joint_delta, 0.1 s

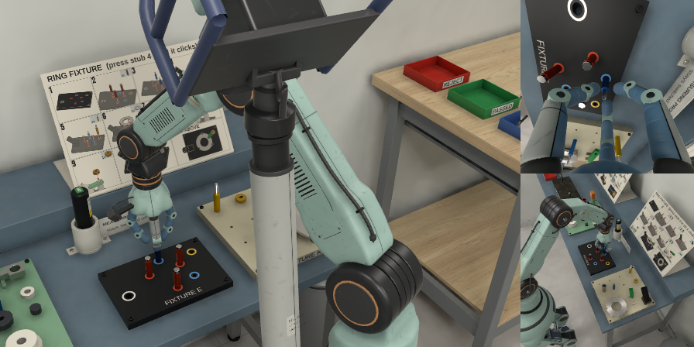R joints -20 30 98 -4 47 39, 468 168 58, -2 -2 -100, 96 -28 -2, 24, tips 0 -21 146, 17 9 146, -17 10 147. Torso joints 276. Base. Camera -555 562 978, 69 -45 -57, -53 -85 2

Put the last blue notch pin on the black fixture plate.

R500499500500501500502t500500500i501501500m499500500 B500500500
